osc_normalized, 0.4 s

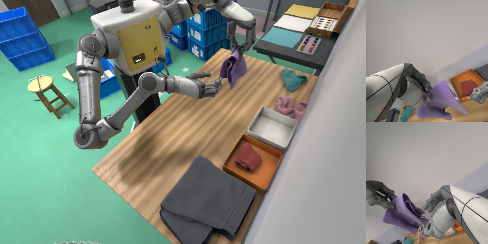R 575 29 1155, 2 98 -21, 100 -2 0, 38, tips 14 24 134, 25 78 135, 6 79 135, -11 78 131. L 595 136 1233, 8 4 -100, -91 -40 -9, 1, tips 18 -45 133, 25 -63 135, 7 -62 135, -11 -57 131. Base. Camera 955 -396 1601, -51 36 -78, 64 76 -7

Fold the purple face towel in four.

[-0.004, 0.014, 0.002, 0.012, 0.000, -0.001, 0.30, -0.001, -0.022, 0.001, 0.000, 0.005, 0.000, 0.000, -0.020, 0.000, 0.000, 0.000, 0.000, 0.000, 0.002, 0.000, 0.000, 0.000, 0.000, 1.00, 0.000, 0.000, 0.000, 0.000, 0.000, 0.000, 0.000, 0.000, 0.000, 0.000, 0.000, 0.000, 0.000, 0.000, 0.000]
